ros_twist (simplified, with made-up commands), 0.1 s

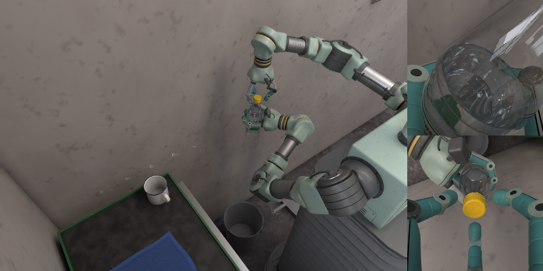R 529 73 251, 0 2 -100, 76 65 2, 49, tips 0 -33 147, 28 16 146, -28 16 146. L 575 86 122, 87 46 -15, 35 -38 86, 11, tips 0 12 140, 16 -8 139, -10 -4 139. Camera -119 718 1041, 57 -34 -75, -56 -83 -4

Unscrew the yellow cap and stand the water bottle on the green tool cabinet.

right_twist: {linear: {x: 0.000, y: 0.000, z: 0.000}, angular: {x: 0.00, y: 0.00, z: 0.00}}
right_gripper: {position: 0.050}
right_thumb: {thumb_x: 0.000, thumb_y: 0.000, thumb_z: 0.000}
right_index: {index_x: 0.000, index_y: 0.000, index_z: 0.000}
right_middle: {middle_x: 0.000, middle_y: 0.000, middle_z: 0.000}
left_twist: {linear: {x: 0.000, y: 0.000, z: 0.000}, angular: {x: 0.00, y: 0.00, z: 0.00}}
left_gripper: {position: 0.000}
left_thumb: {thumb_x: 0.000, thumb_y: 0.000, thumb_z: 0.000}
left_index: {index_x: 0.000, index_y: 0.000, index_z: 0.000}
left_middle: {middle_x: 0.000, middle_y: 0.000, middle_z: 0.000}
